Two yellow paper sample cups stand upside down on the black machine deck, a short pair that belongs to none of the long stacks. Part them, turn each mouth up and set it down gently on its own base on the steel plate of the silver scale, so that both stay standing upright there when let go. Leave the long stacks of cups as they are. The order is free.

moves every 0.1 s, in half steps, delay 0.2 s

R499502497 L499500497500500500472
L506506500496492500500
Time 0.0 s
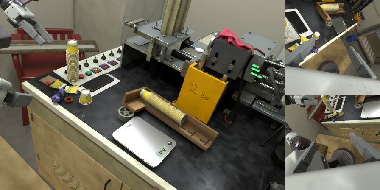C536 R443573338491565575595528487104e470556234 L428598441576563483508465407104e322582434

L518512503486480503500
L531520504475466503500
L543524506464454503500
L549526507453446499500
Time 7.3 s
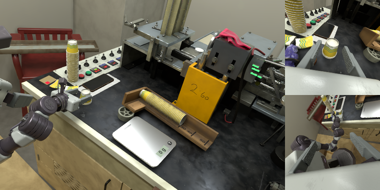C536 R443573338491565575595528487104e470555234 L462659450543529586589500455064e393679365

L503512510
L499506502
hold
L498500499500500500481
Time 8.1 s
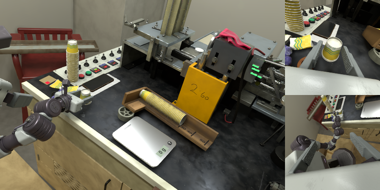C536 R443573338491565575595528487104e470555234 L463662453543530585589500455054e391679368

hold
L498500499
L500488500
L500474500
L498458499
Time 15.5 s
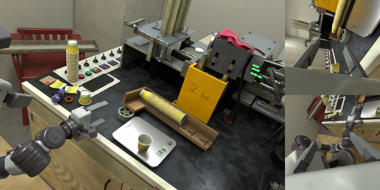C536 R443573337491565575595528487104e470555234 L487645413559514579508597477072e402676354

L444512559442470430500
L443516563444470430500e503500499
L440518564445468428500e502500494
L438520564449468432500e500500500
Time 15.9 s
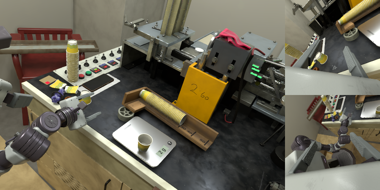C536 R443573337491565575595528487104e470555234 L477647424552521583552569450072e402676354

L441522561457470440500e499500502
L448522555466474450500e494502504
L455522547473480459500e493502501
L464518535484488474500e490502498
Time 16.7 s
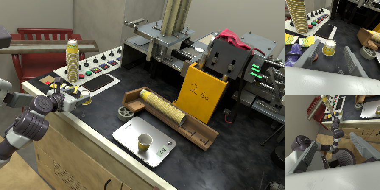C536 R443573338491565575595528487104e470555234 L459654444543529585589500455072e398678356

hold
hold
L504516512500500500492
L509532525
L513540533
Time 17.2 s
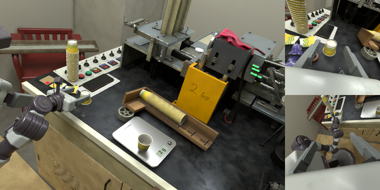C536 R443573337491565575595528487104e470555234 L459654445543529585589500455072e397678357

L513538531
L511530526
L506522517
L503512508
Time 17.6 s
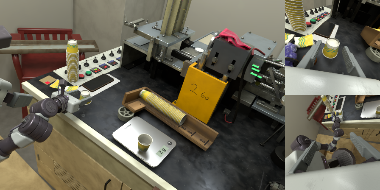C536 R443573338491565575595528487104e470555234 L462662451543529586589500455064e390680365

L499504502
hold
L498500499500500500481
hold
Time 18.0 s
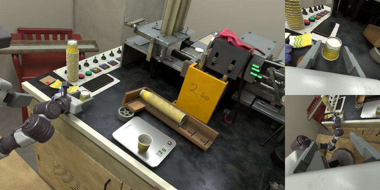C536 R443573338491565575595528487104e470555234 L463664453543529585589500455064e389680366

hold
hold
hold
hold
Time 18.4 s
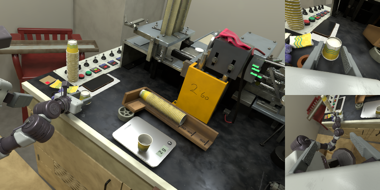C536 R443573338491565575595528487104e470555234 L463664453543529585589500455047e390680366

L498500499
L498492499
L498482499
L498470499
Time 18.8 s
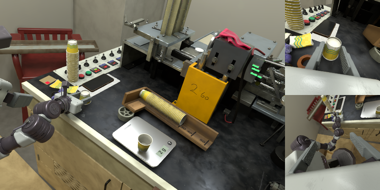C536 R443573338491565575595528487104e470555234 L463663453543529585589500455046e390680366

L498466499
L500466500
L498474499
L498486499
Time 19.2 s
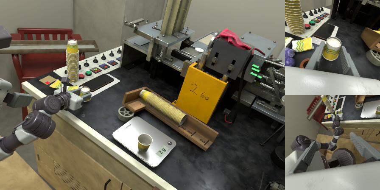C536 R443573338491565575595528487104e470555234 L463658453543529585589500455045e395679365

hold
hold
hold
L510490485503502503500
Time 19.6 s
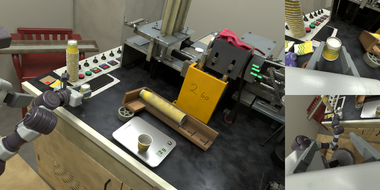C536 R443573338491565575595528487104e470555234 L463654453543529585589500455045e400678364

L525480469510506513500
L537472455523518533500e535488471
L543472446537526553500e524490473
L545474447547532566500
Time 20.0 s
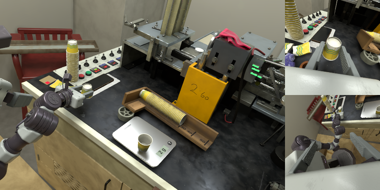C536 R443573338491565575595528487104e469555234 L466652449544528585588508452045e403677361

L547480448552532570500
L547486452557532574500
L546488454557532572500
L543492457560530571500
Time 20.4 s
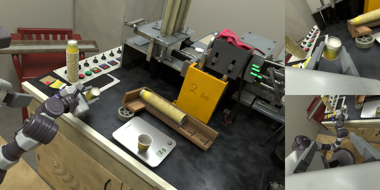C536 R443573337491565575595528487104e470555234 L476646437551522583559562448045e406676356

L542494459561528569500
L542496459563526568500
L544498459563524568500e490504520
L543500461566522567500e492504525
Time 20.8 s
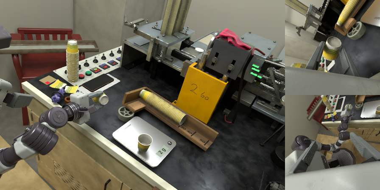C536 R443573337491565575595528487104e470555234 L486644428558514580508597477045e403676355

L543500461568520566500
L546502460569518564500
L547504458569518564500
L549508457570516562500
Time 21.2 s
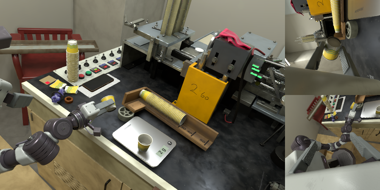C536 R443573337491565575595528487104e470555234 L496644419566506575457584532045e401677359

L549512457573514561500
L551518458569512553500
L548524461563508547500e513496527
L543530468550506537500
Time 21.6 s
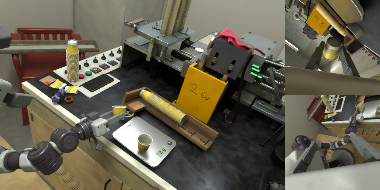C536 R443573337491565575595528487104e470555234 L506646411572500570436540566045e402677362

L538534474535504527500
L530530480518502514500
L519524484
L510514491
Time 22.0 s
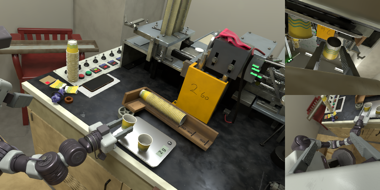C536 R443573337491565575595528487104e470555234 L515652405575495566434501575045e404676366

hold
hold
hold
hold
L497510501
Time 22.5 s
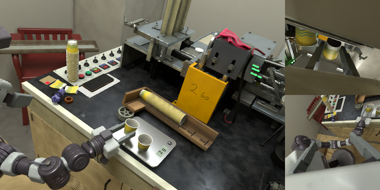C536 R443573337491565575595528487104e470555234 L517654403575495566434500575045e406676365

L497518501
L497522501
L496520500
L494516498
L491512494
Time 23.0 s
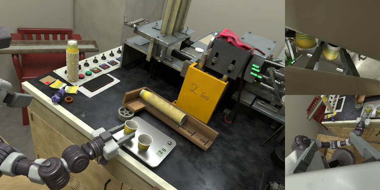C536 R443573337491565575595528487104e470555234 L517657403575495566434500575045e405676365

L492508493
L493506495
hold
L496502499500500500515
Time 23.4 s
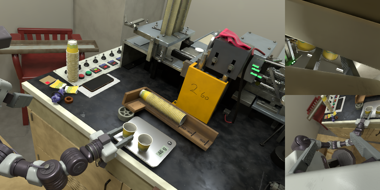C536 R443573337491565575595528487104e470555234 L516660402575495566434500575046e403677364

hold
hold
hold
L496500499
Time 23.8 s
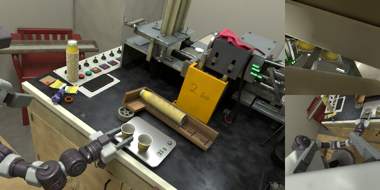C536 R443573337491565575595528487104e470555234 L515660402575495566434500575060e403677364

L487498490
L472494478
L458486466
L451478457
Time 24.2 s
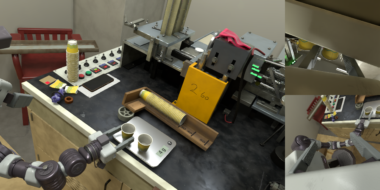C536 R443573337491565575595528487104e470555234 L514659401575495566434500575060e401677363

L447468455
L449462456
L456460463
L464464471
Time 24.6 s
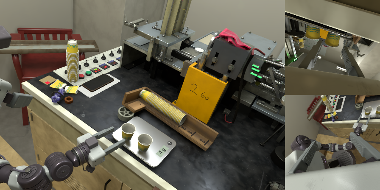C536 R443573337491565575595528487104e470555234 L505655393575495566434500575060e395678358

L475472481
L483482489
L491490494
hold
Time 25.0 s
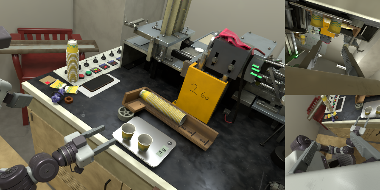C536 R443573337491565575595528487104e470555234 L497647386575495566434500575060e391678351

hold
hold
hold
hold
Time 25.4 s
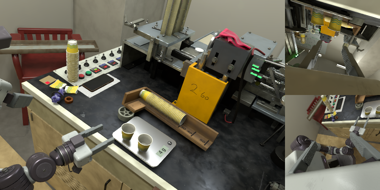C536 R443573337491565575595528487104e470555234 L497646386575495566434500575060e391678351

hold
hold
hold
hold
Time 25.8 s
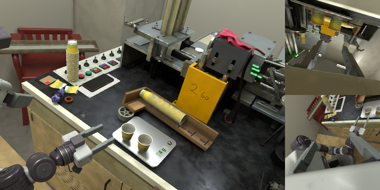C536 R443573337491565575595528487104e470555234 L497646386575495566434500575060e391678351

hold
hold
hold
hold
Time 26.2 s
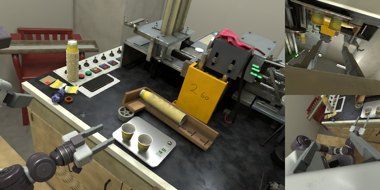C536 R443573337491565575595528487104e470555234 L497646386575495566434500575060e391678351

done
